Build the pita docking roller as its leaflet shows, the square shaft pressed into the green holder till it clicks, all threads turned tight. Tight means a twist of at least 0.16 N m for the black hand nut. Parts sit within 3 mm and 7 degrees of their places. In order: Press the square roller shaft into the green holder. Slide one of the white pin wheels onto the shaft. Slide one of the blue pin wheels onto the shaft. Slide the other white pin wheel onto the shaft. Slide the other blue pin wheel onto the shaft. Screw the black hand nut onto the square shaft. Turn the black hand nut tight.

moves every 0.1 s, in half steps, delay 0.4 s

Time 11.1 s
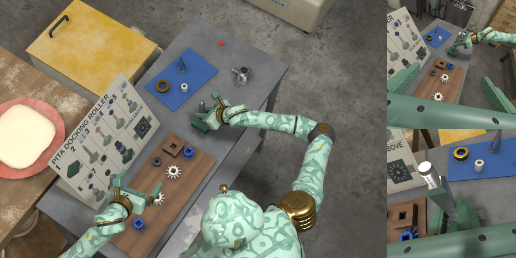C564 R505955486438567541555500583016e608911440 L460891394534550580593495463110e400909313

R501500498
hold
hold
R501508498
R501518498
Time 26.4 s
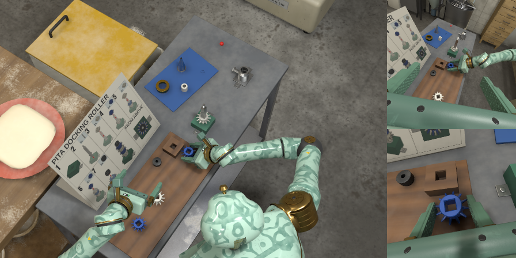C564 R492972453435568535547499588055e600928437 L460891394534550580593495463110e400909313

R523412547
R522412549500504500500
R523412553500504500500
R524422556500504500500
R527436561499504502500
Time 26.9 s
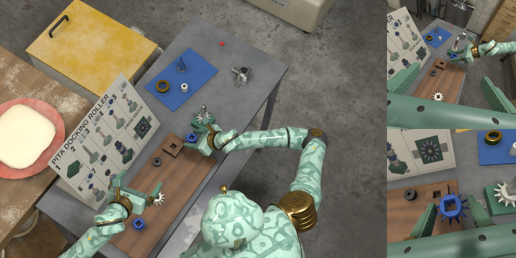C564 R496954460437568537550499587055e603919440 L460891394534550580593495463110e400909313

R528458563499506502500
R528478563
R525494554
R519502541502502501500
R510504522
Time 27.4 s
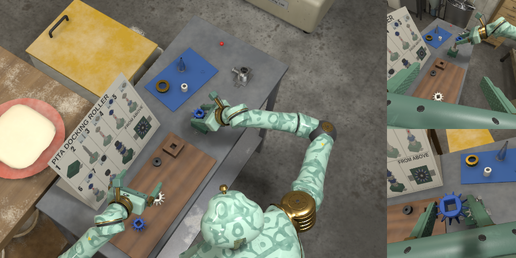C564 R503935476438568539553500585055e607907442 L460891394534550580593495463110e400909313

R504500508
hold
hold
R496516499500502500500
R494530498500504500500
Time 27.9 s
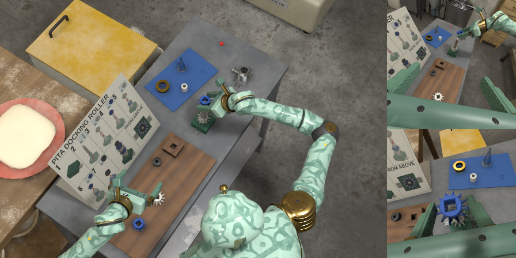C564 R507934487438568540554500584055e609906441 L460891394534550580593495463110e400909313

R494536498
R498530499
R501528498
R503528499
R500540500
R502554501
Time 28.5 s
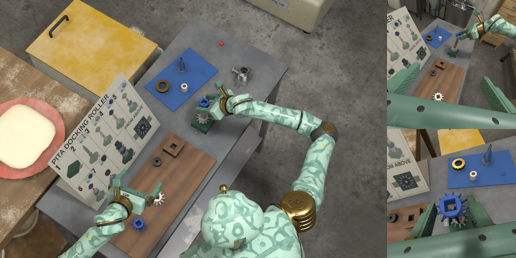C564 R506939486439568541556500583055e608908441 L460891394534550580593495463110e400909313

R502562501
R502560501
R500546500
R502530501
hold
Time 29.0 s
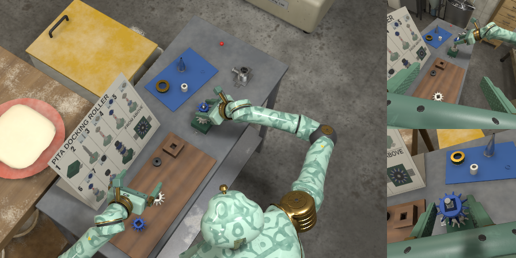C564 R506951486439568541556500583055e608914440 L460891394534550580593495463110e400909313

R502502501
hold
hold
R500500500500500500500
hold
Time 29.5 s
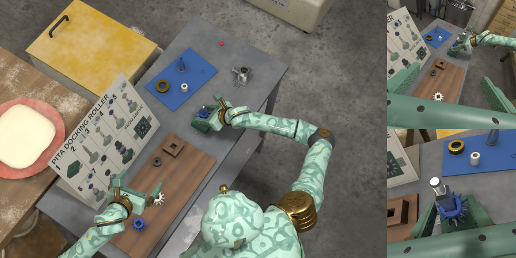C564 R506960486439567541556500583055e608917439 L460891394534550580593495463110e400909313

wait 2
R500500500500500500523
hold
R500498500
hold
R508496494
R524494484501500498500
R536492465
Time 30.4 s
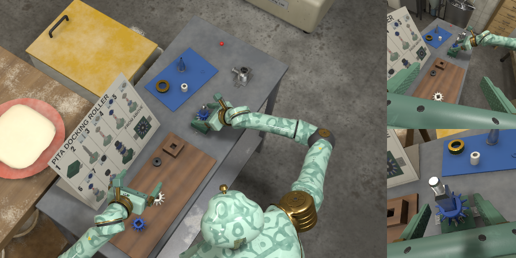C564 R506960486439567541556500583078e608917439 L460891394534550580593495463110e400909313

R537490434500498500500
R518490409500494500503
R482496398498490499500
R452504397498488499500
R440506397499488497500
